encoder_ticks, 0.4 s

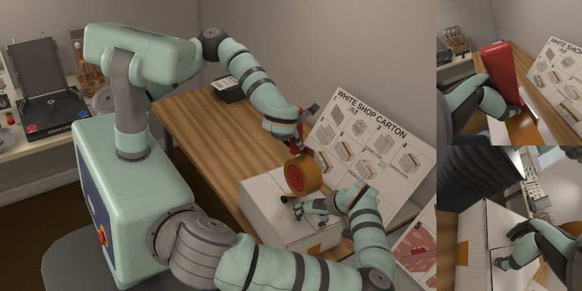R joints 65 52 -66 92 -86 73 68, 458 -106 127, 19 18 -97, -60 80 3, 48, tips 11 11 104, 18 71 105, 3 72 105. L joints 114 31 -88 104 -142 124 -29, 471 10 313, 52 -25 -81, -8 -97 25, 15, tips 13 -22 104, 18 -50 105, 2 -50 105. Torso joints 274. Base. Camera -122 -609 997, 38 67 -64, 87 -49 0
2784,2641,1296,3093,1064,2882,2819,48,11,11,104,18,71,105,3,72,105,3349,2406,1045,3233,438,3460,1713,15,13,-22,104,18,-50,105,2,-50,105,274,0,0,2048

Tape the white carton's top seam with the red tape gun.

2781,2638,1296,3085,1067,2883,2811,53,13,7,105,18,72,105,3,72,105,3360,2420,1050,3231,449,3460,1698,0,18,-59,85,16,-28,94,4,-37,99,274,0,0,2048
